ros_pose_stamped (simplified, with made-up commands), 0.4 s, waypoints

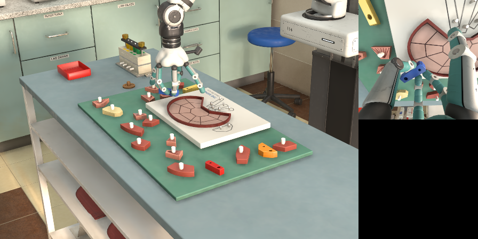R 614 -110 925, 2 0 -100, 84 54 2, 22, tips 0 -20 146, 93 -31 143, 10 15 146, -10 15 146, -93 -30 143. Base. Camera 1436 1347 1586, -45 -79 -42, -86 52 -4
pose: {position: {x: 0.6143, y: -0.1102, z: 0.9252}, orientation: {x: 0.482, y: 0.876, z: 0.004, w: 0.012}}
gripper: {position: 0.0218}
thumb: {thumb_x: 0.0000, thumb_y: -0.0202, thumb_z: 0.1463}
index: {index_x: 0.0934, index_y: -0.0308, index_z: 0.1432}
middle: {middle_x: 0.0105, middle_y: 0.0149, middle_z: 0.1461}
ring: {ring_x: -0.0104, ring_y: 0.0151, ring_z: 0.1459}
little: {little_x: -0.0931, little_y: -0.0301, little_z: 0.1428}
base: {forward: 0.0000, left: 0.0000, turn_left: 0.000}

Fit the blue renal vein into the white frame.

pose: {position: {x: 0.5356, y: -0.0276, z: 0.9252}, orientation: {x: 0.186, y: 0.982, z: -0.002, w: 0.010}}
gripper: {position: 0.0074}
thumb: {thumb_x: 0.0000, thumb_y: -0.0162, thumb_z: 0.1435}
index: {index_x: 0.0932, index_y: -0.0308, index_z: 0.1434}
middle: {middle_x: 0.0085, middle_y: 0.0121, middle_z: 0.1440}
ring: {ring_x: -0.0085, ring_y: 0.0122, ring_z: 0.1439}
little: {little_x: -0.0938, little_y: -0.0304, little_z: 0.1426}
base: {forward: 0.0000, left: -0.0004, turn_left: 0.000}
